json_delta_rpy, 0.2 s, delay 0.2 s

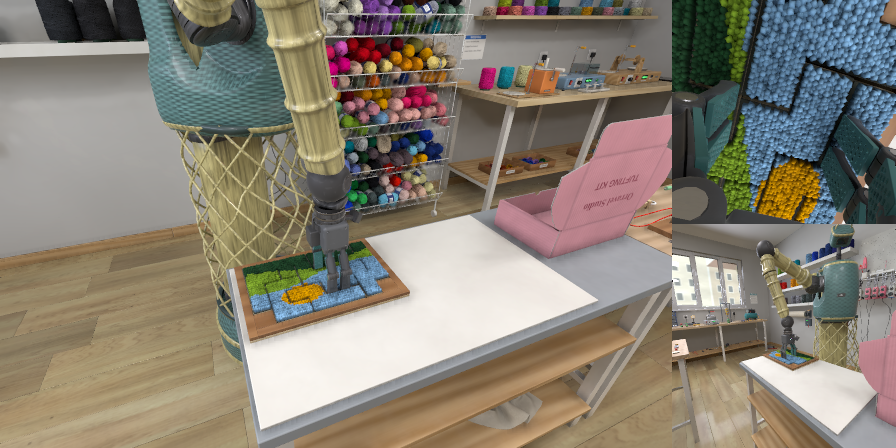R 492 -399 46, 0 0 -100, 75 -67 0, 81. Camera 774 -937 537, -38 77 -51, 90 44 -1

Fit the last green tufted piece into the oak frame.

{"arm": {"position": {"x": 0.0, "y": -0.5, "z": 2.5}, "grip": 0.83}}
